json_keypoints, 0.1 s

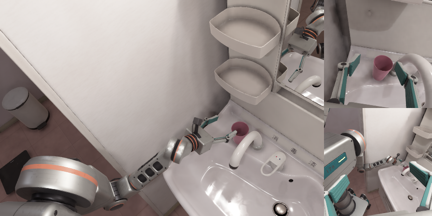R 378 -50 679, -31 86 -40, 86 44 26, 144. L 495 624 188, 64 61 -46, 68 -73 -3, 90. Camera 507 50 1157, -23 56 -79, 97 8 -22
{"right": {"points": [415.4, -152.8, 727.6, 307.1, -85.4, 658.0, 448.3, -13.9, 700.6]}, "left": {"points": [418.5, 550.6, 243.8, 532.9, 584.1, 187.1, 457.8, 664.5, 189.9]}}

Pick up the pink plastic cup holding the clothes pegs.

{"right": {"points": [415.5, -152.6, 727.6, 307.2, -85.3, 658.0, 448.3, -13.7, 700.6]}, "left": {"points": [436.0, 555.8, 216.9, 552.3, 582.0, 160.3, 481.5, 666.1, 160.6]}}
